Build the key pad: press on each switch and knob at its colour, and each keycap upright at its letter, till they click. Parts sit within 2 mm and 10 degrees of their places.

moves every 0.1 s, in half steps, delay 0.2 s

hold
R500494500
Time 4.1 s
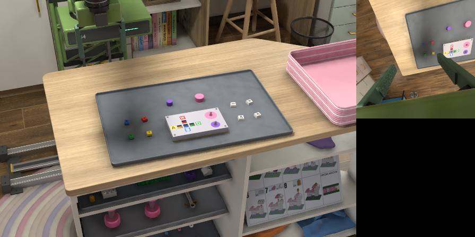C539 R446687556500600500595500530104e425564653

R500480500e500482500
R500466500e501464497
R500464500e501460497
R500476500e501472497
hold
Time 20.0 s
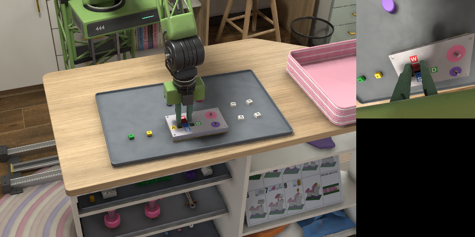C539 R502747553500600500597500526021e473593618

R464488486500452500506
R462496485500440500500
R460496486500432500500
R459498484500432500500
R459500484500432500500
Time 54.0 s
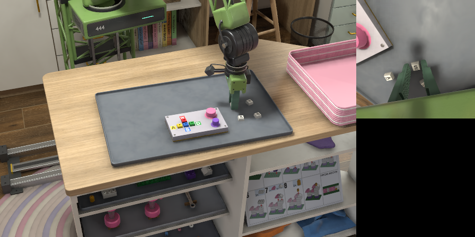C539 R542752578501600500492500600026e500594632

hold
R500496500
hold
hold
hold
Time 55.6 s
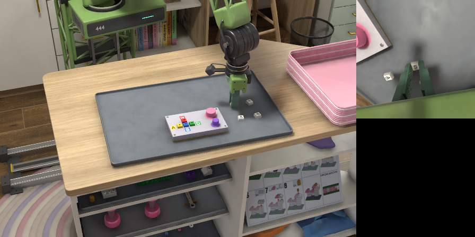C539 R542754579500600500492500600016e502596632

R496478497500508500500
R490456494500518500500
R473442480500538500500
R453440463500558500500
R435454449500566500500
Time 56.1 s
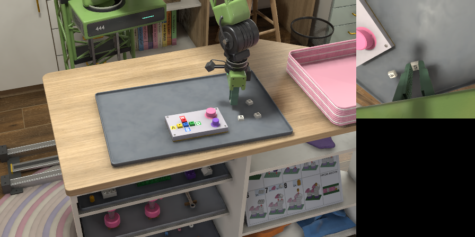C539 R540746576500600500508500600016e497591634

R428472442500568500500
R423488437500570500500
R421494438500570500500
R421502438500568500500
R422506440500568500500
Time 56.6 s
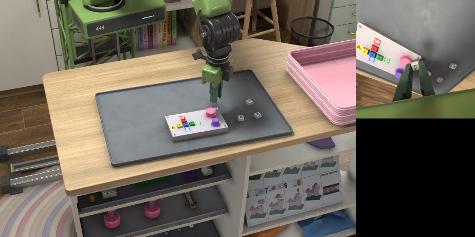C539 R522738562500600500562500579016e482588628

R433510448500566500500
R449514458500560500500
R470520474499540503500
R485520487498520501500
R496516495
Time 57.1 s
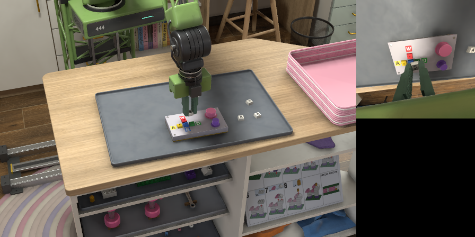C539 R505741548500600501595499530016e473592619

R497508499
R501504502
hold
hold
hold
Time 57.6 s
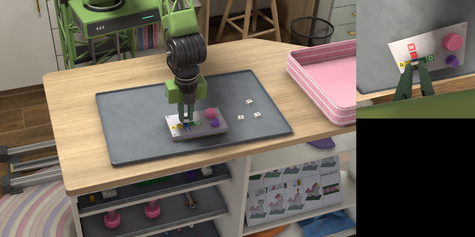C539 R504744548500600500597500525016e473593618

R500506500
R500514500
R499518498
R499516498
R500518500
R501524502
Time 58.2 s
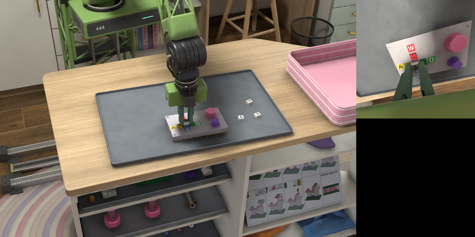C539 R504746547500600500597500525016e474595616

R501526502
R499522503
R499512503503500501500
R499502503
R499500503
hold
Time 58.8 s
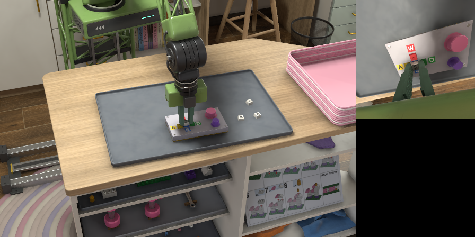C539 R504747547500600500597500525016e474595616

hold
R500500500500500500500
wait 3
R500500500500500500510
R500500500500500500507
hold
hold
R504496503
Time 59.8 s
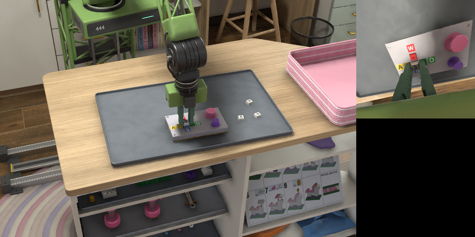C539 R504746547500600500597500525023e474595616

R515480513
R536470525500498500500
R566476544500492500500
R587488556500488500507
R594494561500488500500
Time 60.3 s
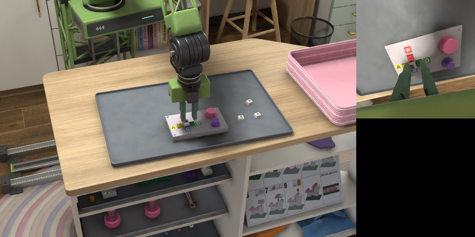C539 R509742551500600500596500526023e478592621

R594498561500488500500
R594500561502486499500
R592502562502486499500
R592506562500486500500
R589512559500486500500
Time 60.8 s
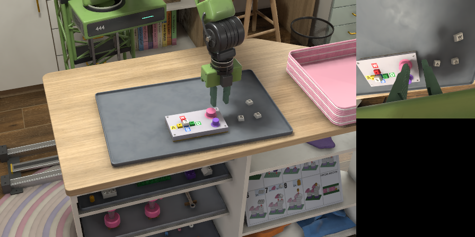C539 R535741568500600500592500538030e494590632

R578518551500486500500
R558524538500490500500
R535528521500494500500
R512524507502496499500
R503516501
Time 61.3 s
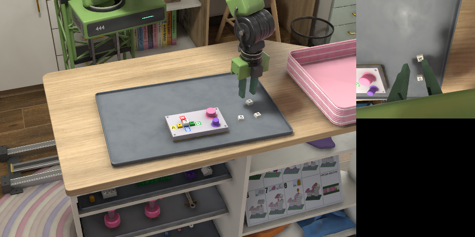C539 R555746582499600500587501548030e507594638

R500508500
hold
hold
hold
R498512501
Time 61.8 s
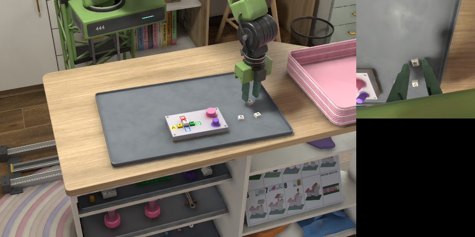C539 R556749582500600501587500550030e508596637

R496526502499500498495
R498524501
R498514501
hold
R500504500
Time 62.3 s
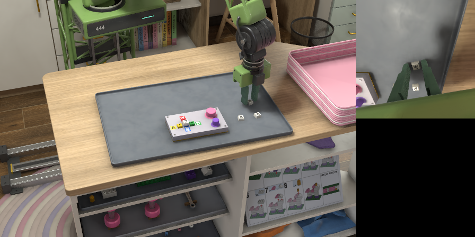C539 R555753582501600500587499550025e509598635

R500500500500500500475
hold
hold
hold
R500496500
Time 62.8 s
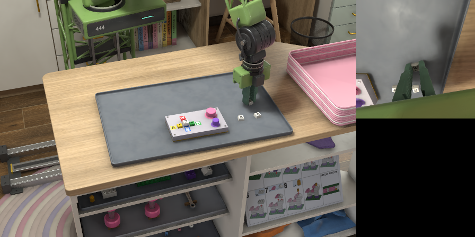C539 R555754582500600500587499550016e509598635

R497478499500502500500
R490458494500504500500
R467444483500506500500
R445442469501508502500
R427456460501510502500
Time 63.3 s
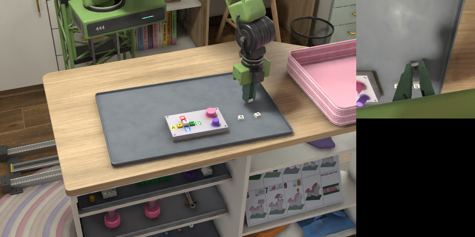C539 R552746581500600500588500547016e504593637

R418472455500512500500
R413486453500512500500
R413490453500510500500
R414498450500510500500
R414502450498512501500
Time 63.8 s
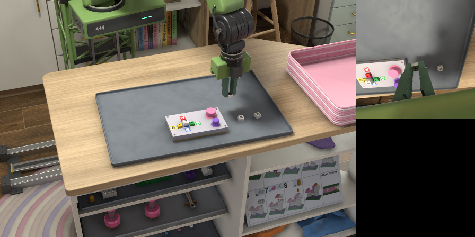C539 R532738570500600500592499539015e488588632

R412504451499512503500
R415506452501510502500
R426510458500510500500
R442512468500510500500
R464516482498506501500
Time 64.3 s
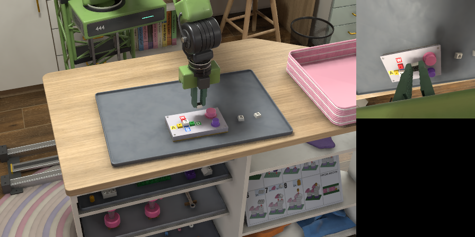C539 R509739556500600501596500529015e475589623

R484520490
R496516497500502500500
R500510500
R500504500500500500500
hold
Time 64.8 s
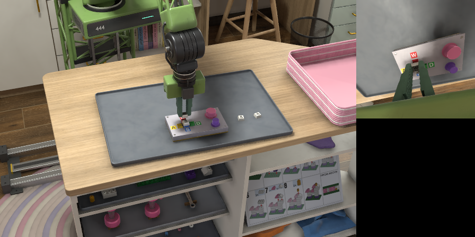C539 R502743553500600500597500525015e473591620

hold
R501508502
R501514502
R500516500
R500514500
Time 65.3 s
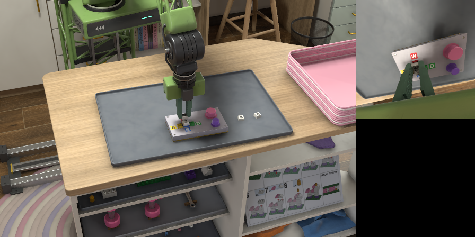C539 R502745553500600500597500525015e473592619

R500518500
R500524500
R500526500
R499522503
R499512503
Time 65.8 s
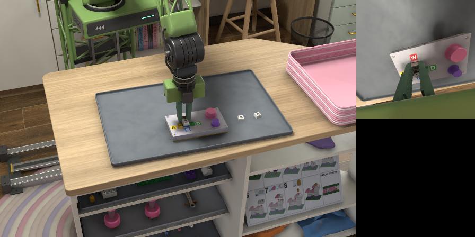C539 R502747553500600500597500525015e474593618

R499502503
R499500503
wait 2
R499500503500500500510
R499500503500500500507
hold
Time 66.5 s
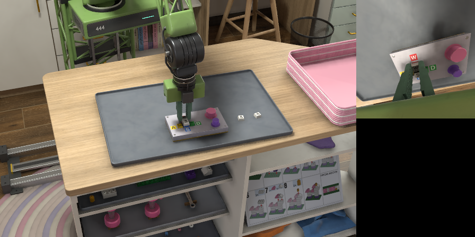C539 R502747553500600500597500525016e473592619

hold
R507490501501502502500
R519476502500504500500
R546472509500518500500
R578480516500542500500
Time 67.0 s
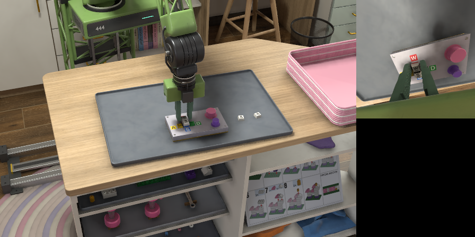C539 R503745553500600500597500524023e474591620

R600492519500558500508
R601496520500566500500
R600498519502568499500
R600500519500570500500
R598502519500570500500
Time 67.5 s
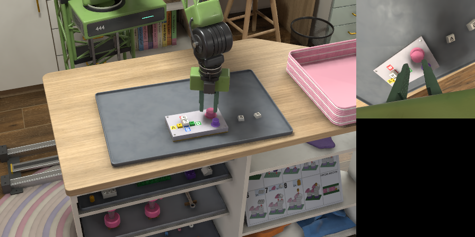C539 R526741558500600500598500478031e488593626

R600506519499570498500
R595514518499568498500
R584518517500568500500
R563522512500560500500
R537528507499540498500
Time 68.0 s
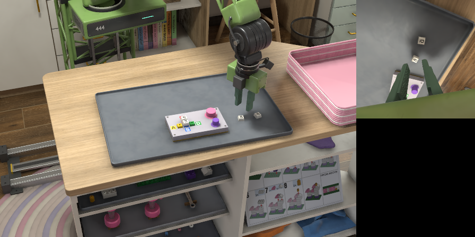C539 R553743563500600500564500423031e504600629

R515524504499520498500
R503516501
R500510500
hold
R500502500
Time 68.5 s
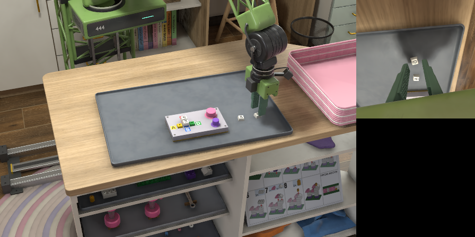C539 R560749564500600500542500409031e508604628

hold
hold
R498512501
R499524503500500500495
R499524503
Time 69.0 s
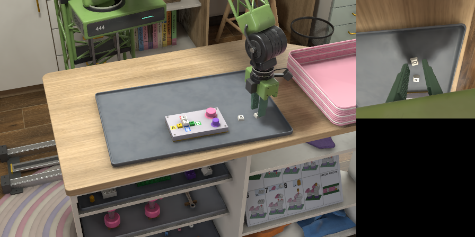C539 R560749564500600500542500409031e508604628

R500514500
hold
R500504500500500500474
hold
R500500500
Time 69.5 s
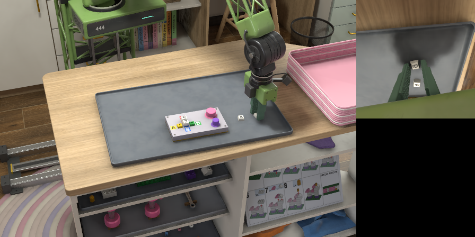C539 R559754565500600500542500409023e509606627

hold
R500496500
R497482499500492500500
R495466498500480500500
R487456495500458500500
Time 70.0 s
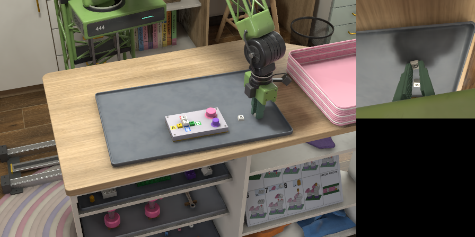C539 R559752565500600500544500410016e509605627

R479458493500438500500
R469464491500428500500
R462470490500424500500
R456476488501424502500
R454484487501424502500
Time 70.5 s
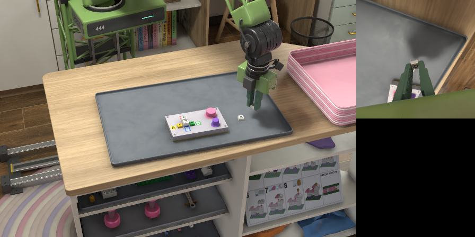C539 R554742563500600500581500442016e502598629

R453490485500424500500
R452490483500426500500
R453494485500426500500
R453498485500424500500
R451498486500424500500
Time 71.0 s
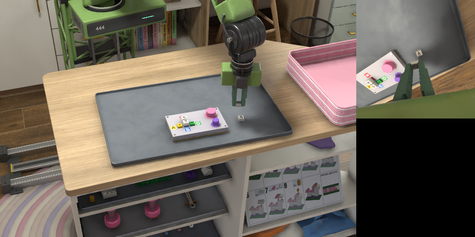C539 R541739559500600500600500509016e494594628

R453498485501424502500
R451500486500424500500
R451502486500424500500
R451502486500424500500
R453502485498424501500
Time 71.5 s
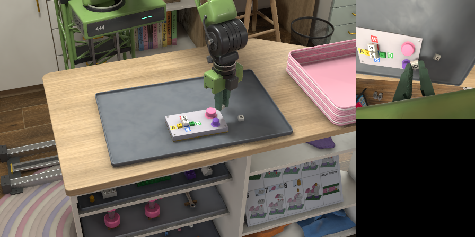C539 R528738555500600500569499573016e486593625

R452502483498424501500
R452504483500426500500
R454508487500428500500
R456512488500434500500
R470516492500454500500
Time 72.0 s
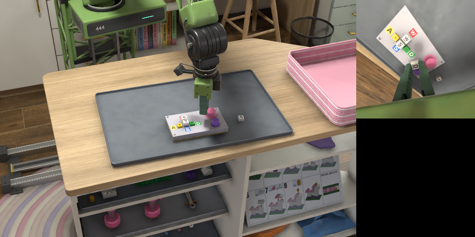C539 R515739550500600500504500600016e478592621

R484522494500476500500
R495516498
R499508498
hold
R500502500
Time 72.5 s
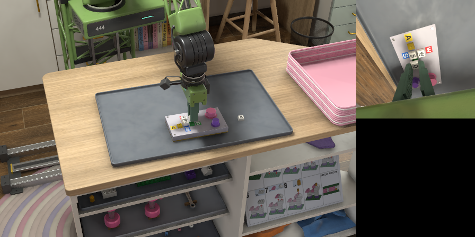C539 R509744549501600500475500597016e476594619

hold
hold
R500506500
R500512500
R500516500
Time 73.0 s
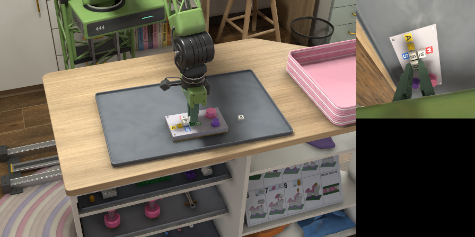C539 R509744549501600500475500597016e476594618

R500516500
R500520500
R500524500
R500526500501500502500
hold
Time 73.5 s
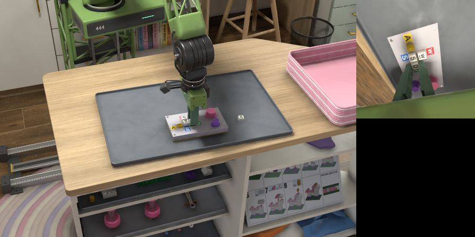C539 R509747549501600500475501597015e477595617

R500512500
R500502500
R500500500
hold
hold
R500500500500500500510
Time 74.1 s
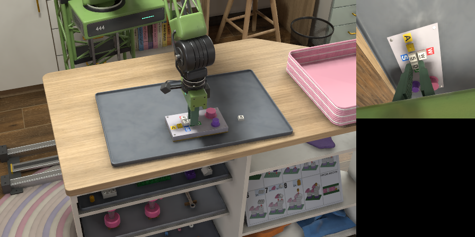C539 R509747549500600500475500597016e477596617

R500500500500500500507
hold
hold
R503490501
R511476504
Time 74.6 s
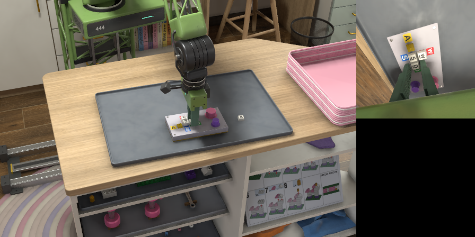C539 R509747549500600500475500597023e477596617

R534470510500502500500
R565480520500506500500
R586490527500508500507
R590496530500510500500
R590502530500512500500
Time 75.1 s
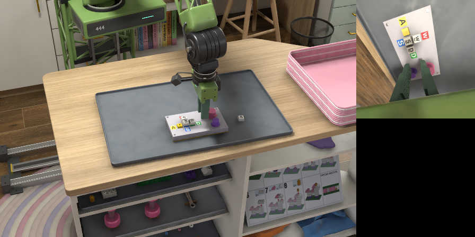C539 R524741554500600500480500598026e484594622

R592508529500512500500
R582514527500510500500
R563522521500510500500
R539526512499508498500
R518528505499504498500
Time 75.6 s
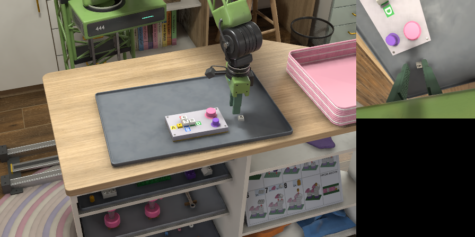C539 R544744560499600500489500599030e498598627

R505522502
R500514500
hold
R500502500
hold
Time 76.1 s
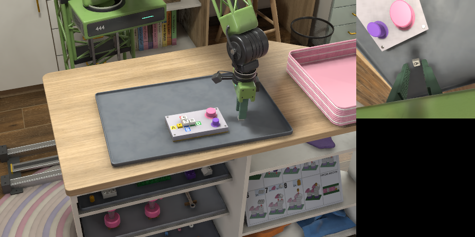C539 R546749561500600500491500600030e500601625

R500500500
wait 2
R500514500500502500500
R498526501500502500496
R500524500
R501514502
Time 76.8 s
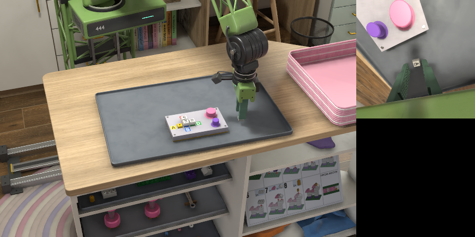C539 R546751561500600500492500600029e501602624

hold
R500504500
R499500498500500500474
hold
hold
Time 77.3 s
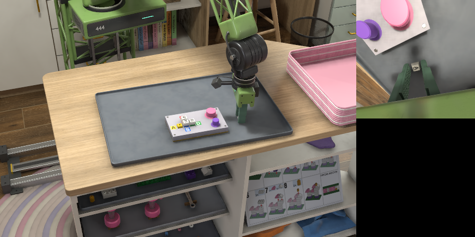C539 R546754561500600500492500600019e502603624

hold
R498496501
R496478500500498500500
R490456498
R469442491500496500500
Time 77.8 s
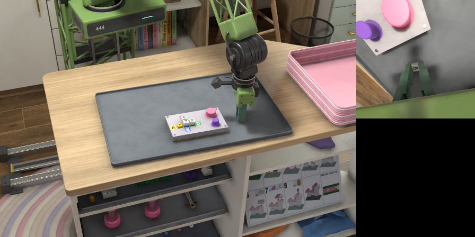C539 R546753561500600500492500600016e501602624

R442440481500492500500
R419454475502492499500
R408470471502492499500
R406488470501492502500
R406496470499492503500
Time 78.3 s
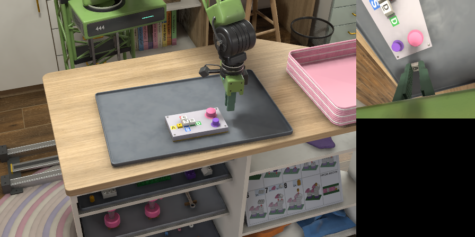C539 R532739557501600500486500599016e487593625

R406502470500492500500
R404506471500492500500
R417510475500492500500
R437514479500492500500
R461518488
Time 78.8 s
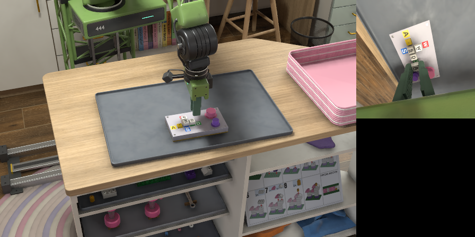C539 R504739548501600500478500597016e472591620

R480520494499498503500
R495516498
R500510500
hold
hold
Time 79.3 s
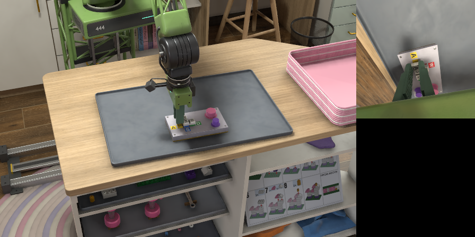C539 R498744546500600500475500597016e470593617

hold
R500506500
R500514500
R500518500
R500516500
R500518500
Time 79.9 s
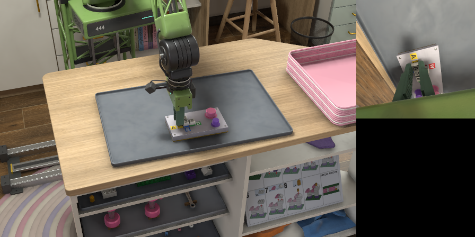C539 R498746546500600500475500597016e471594616

R500524500
R500526500
R498522501
R498512501
R498502501
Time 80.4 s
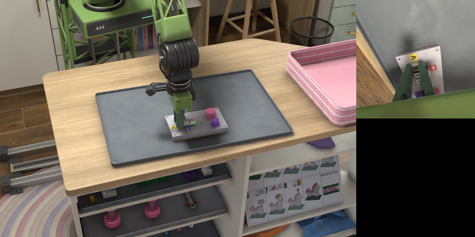C539 R499747546500600499475501597015e471595615

R498498501
hold
hold
R500500500
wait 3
R500500500500500500510
R500500500500500500507
